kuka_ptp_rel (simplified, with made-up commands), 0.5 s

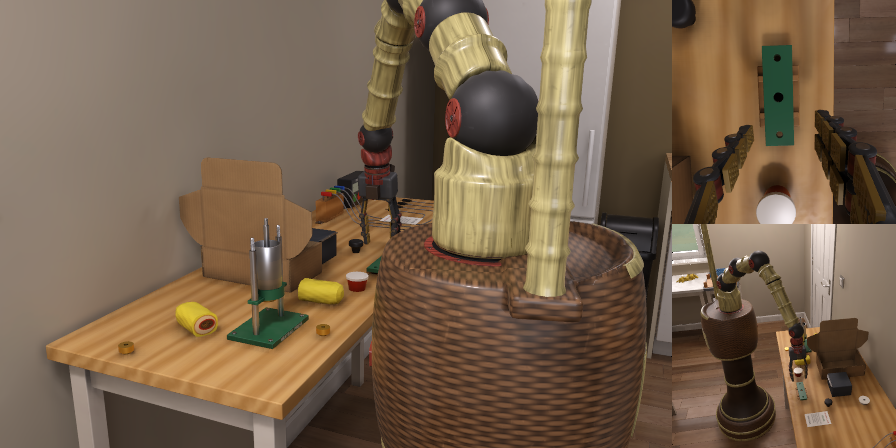R joints 68 52 7 86 -12 26 -135, 268 -662 961, -4 -16 -99, -98 22 0, 64. Torso joints 412. Base. Camera 83 918 1432, 18 -95 -26, -98 -19 -1

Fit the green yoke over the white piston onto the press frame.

PTP_REL {A1 3.39, A2 10.90, A3 -3.94, A4 -13.92, A5 11.30, A6 14.03, A7 -12.27}
